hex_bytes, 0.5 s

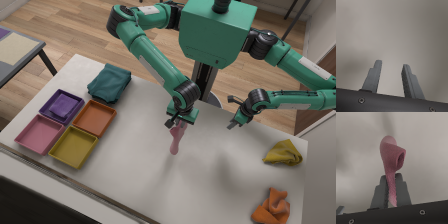R 80 738 373, 0 100 0, -91 0 41, 12. L 345 867 441, -25 97 -5, 52 18 83, 34. Base. Camera 1049, 3 86 50, 100 -4 0

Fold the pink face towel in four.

800800800800800800ECE800800800800800800B07800800800
